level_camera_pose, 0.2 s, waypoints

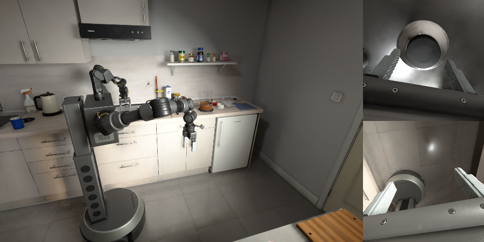R 60 622 1021, 0 100 0, 40 0 -92, 110. L -600 641 1793, 0 100 0, 86 0 52, 84. Base. Camera 1618, 0 40 92, 100 -1 0
R515655505500600500540500408110 L350660698500600500586500552084 B500500500

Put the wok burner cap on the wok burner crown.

L345651700500600500585500552092 B501500500
